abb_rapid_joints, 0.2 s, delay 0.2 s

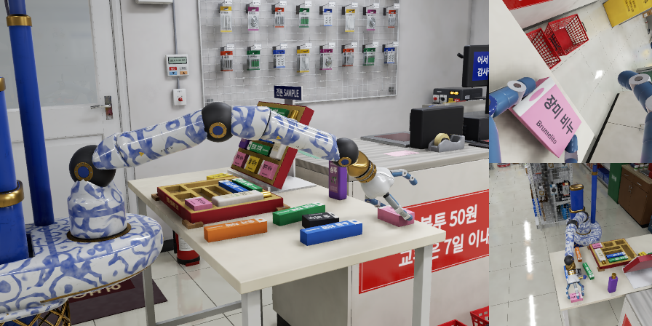R joints 34 66 21 49 14 23 17, 819 -279 51, 76 -1 -64, 30 -88 37, 105, tips 0 -54 146, 60 35 147, -50 30 147. Torso joints 439. Base. Camera -122 -1211 436, 44 88 -20, 89 -45 -3
MoveAbsJ [34.4,65.9,20.9,49.4,14.3,22.6,17.0], vmax, fine, tool0;
g_MoveTo 105.2;
Set_thumb [0.0,-54.2,146.4];
Set_index [60.2,34.9,146.9];
Set_middle [-49.7,29.8,146.7];
Set_torso [438.8];
Set_base [0.0,0.0,0.0];

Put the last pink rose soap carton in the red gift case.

g_MoveTo 88.7;
Set_thumb [0.0,-40.3,142.8];
Set_middle [-38.5,18.1,145.2];
